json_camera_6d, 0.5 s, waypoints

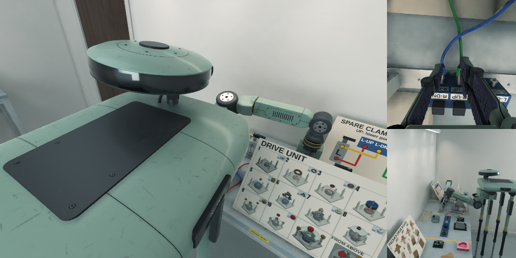R 459 184 821, -2 84 54, -83 -32 46, 30. Base. Camera 681, 2 -84 -55
{"arm": {"position": [0.459, 0.184, 0.821], "rotation": [-0.556, 0.442, -0.704, -0.831, -0.317, 0.457], "gripper": 0.030}, "base": [0.000, 0.000, 0.000]}

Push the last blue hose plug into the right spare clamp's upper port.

{"arm": {"position": [0.300, 0.108, 0.893], "rotation": [-0.124, 0.541, -0.832, -0.992, -0.089, 0.090], "gripper": 0.030}, "base": [0.000, 0.000, 0.000]}
